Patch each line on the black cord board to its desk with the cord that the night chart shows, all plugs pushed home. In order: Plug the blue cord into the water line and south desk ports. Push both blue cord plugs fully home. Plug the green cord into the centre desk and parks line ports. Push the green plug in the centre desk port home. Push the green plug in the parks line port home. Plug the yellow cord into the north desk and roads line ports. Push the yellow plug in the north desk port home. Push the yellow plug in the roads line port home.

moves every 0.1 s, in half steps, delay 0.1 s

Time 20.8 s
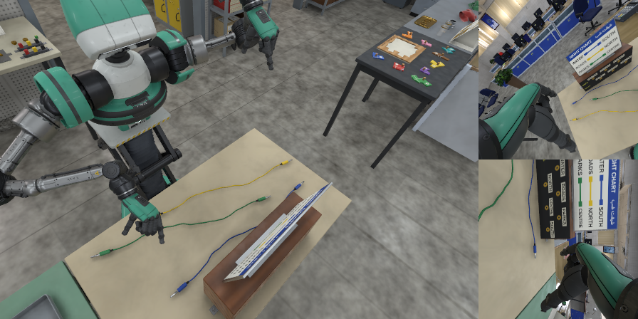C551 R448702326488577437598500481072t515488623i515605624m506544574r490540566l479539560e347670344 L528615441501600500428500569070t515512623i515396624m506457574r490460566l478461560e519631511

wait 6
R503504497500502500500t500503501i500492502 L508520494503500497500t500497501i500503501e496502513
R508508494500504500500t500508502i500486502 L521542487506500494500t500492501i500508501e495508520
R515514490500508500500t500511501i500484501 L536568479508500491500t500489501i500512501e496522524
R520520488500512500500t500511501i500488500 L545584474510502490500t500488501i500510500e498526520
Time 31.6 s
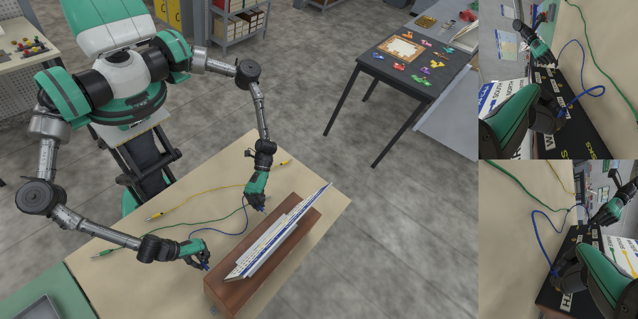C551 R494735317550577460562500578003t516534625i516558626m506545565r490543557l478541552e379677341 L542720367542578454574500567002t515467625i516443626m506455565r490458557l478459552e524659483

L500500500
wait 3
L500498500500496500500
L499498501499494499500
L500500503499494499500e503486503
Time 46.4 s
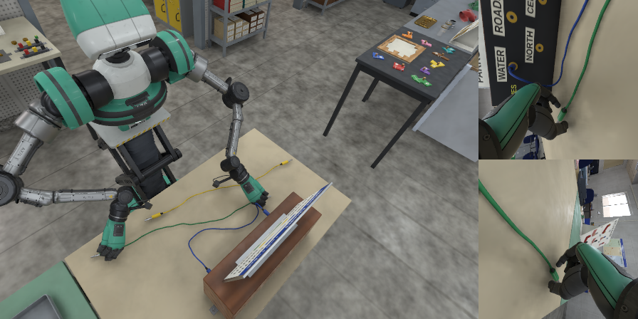C551 R407746328441576474540500408019t515523624i515571626m506543573r490540566l479539560e347678348 L548746391560576525462500593018t515477624i515430625m507456574r490460566l478461559e514686484

Ri500499500
Rt501501500i501499500 Lt502500500
L501506501i500500501
hold
Rt501505500i501494500 Lt502495500i500504500
R499502501 L501502501i501505500
R500500500i501493500 Li501506500
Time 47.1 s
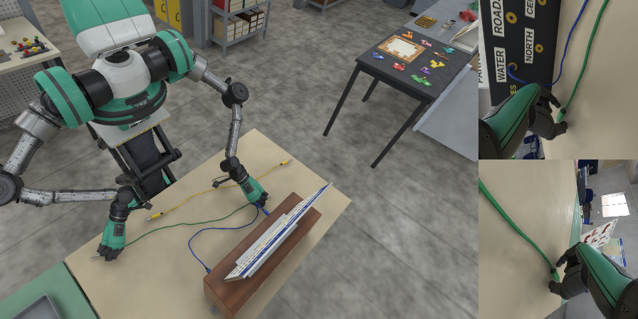C551 R407746328441576474540499408019t514524624i515571626m506543574r490540566l479539560e348678347 L548747391560576524462500593018t513477624i514430625m507456574r490460566l478461559e514687483

Rt501504500i501492499 L501502501t502495500i501506500
Rt500504500i501492499 L500502503500500500500t501496500i501506500
Ri501493499 Lt501496500i501507500
Rt500504500i500494500 Lt501496500i501507500
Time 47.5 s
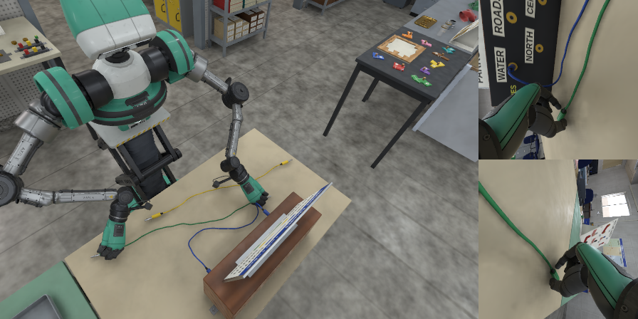C551 R407746328441576474540499408010t515529624i515564626m506543574r490540566l479539560e348678347 L548746391560576524462500593010t514471624i515435626m507456574r490460566l478461559e514687484

Rt500504500i500495500 Lt501496500i501507499
R499502501t500504500i501495500 Lt500496500i501508499
Rt500504500i501493500 Lt500496500i501508499
Rt500499500 Lt501497499i501505499
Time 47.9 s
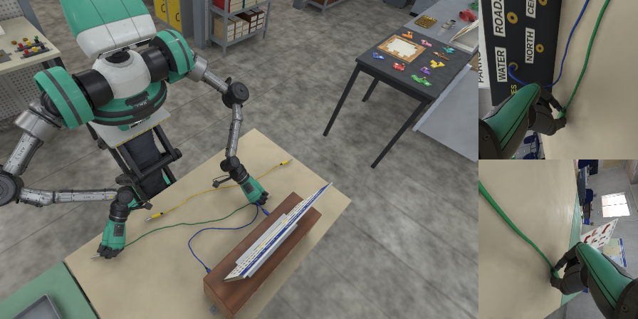C551 R408746328441576474540500408004t515533624i515560626m506543574r490540566l479539560e348678347 L548746391560576524462500593004t515468624i516440626m507456574r490460566l478461559e514687484

Rt500505498i501492497l500500499 Lt501491497i502511496m500500499r500500498l501500499
Rt501511497i502488495m500500497r500500497l501500497 Lt502485495i503517494m500500497r500500497l501500497
R500502503t502516495i503485493 L499504501t501483495i503518493
R511496508m500500497r500500497 L490498499i503517494m500500497r500500497l501500497
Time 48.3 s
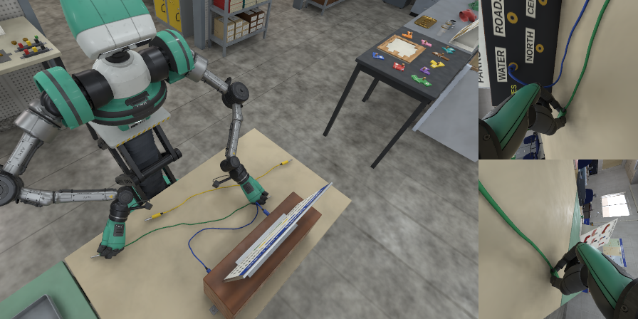C551 R407746328441576474540499408002t515533624i516558626m506543573r490540565l479539559e348678347 L548746391560576524462500593001t515466624i516443626m507456573r490460564l479461558e514687484

R526490514i503485494m500500497r500500497l501500497 L480494495m500500497r500500497l501500498
R547488520t501513496i502487496m500500497 L466492487m500500497l500500498
R561488526t501509498i501492498m500500497r500500497 L456490483t501489497i502513496m500500497r500500497l500500498
R566482527t501507498i500493498m500500497r500500497l500500498 L447492480t501493498i501509497m500500497l500500498
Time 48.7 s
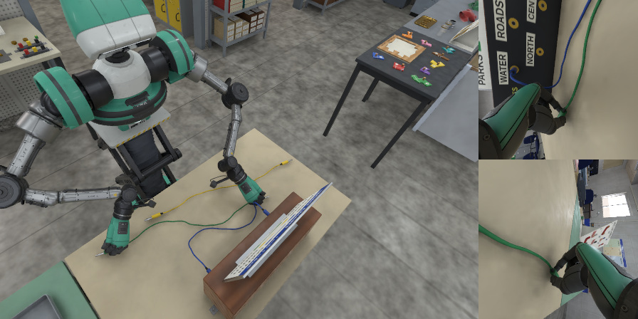C551 R412744330441576474540500408002t515534624i517557626m506544569r490540561l479539555e351681347 L545745390560576524462500593001t515466624i516443626m507456569r490460561l479461555e514687483

R558472523m500500497r500501498l500501498 L447490480t501492498m500500497r500499498l500499498
R537458513500494500500 L452482481m500499498
R518448504500486500500m500501498r499502499 L463470487t501490498i502510497l500499499
R510440496500476500500 L477458489500504500500t501491497r500498499l500499500
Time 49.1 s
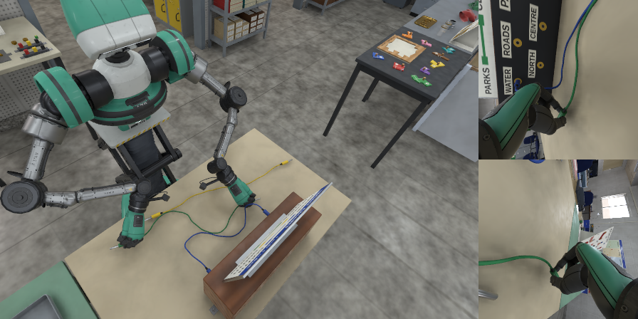C551 R423740335441576474540500408002t515534624i516558626m506544566r491540559l479540553e361686347 L536744386560577524462500593002t515467625i516443626m507456565r490460559l479460553e512689479

R511440491500466500500e474456484 L487450493500510500500
R513440490500460500500 L490442490500520500500
R514442491501458499500t501509498l500501500 L487436485500526500500t501491498
R514444491501460499500t501510497i501491497r500501499l500501499 L484434482500530500500
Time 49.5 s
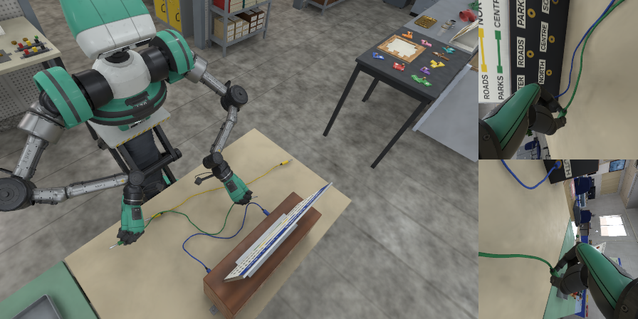C551 R426727333448576461560500420003t515534624i516558626m506545565r490542558l479540553e356678344 L531734383561576520469500595002t515467624i516443626m507455565r490458558l478459552e513687479

R515444490500460500500t501512496i502489496m500500499 L481436479500532500500
R517450488500458500500t501513496i502488496r500501498 L480442478500532500500
R520460485500458500500t501514495i502487495m500500498 L478452474500532500500e516472501
R522472483501460499500t502515495i503485495l500501499 L474466469500532500500
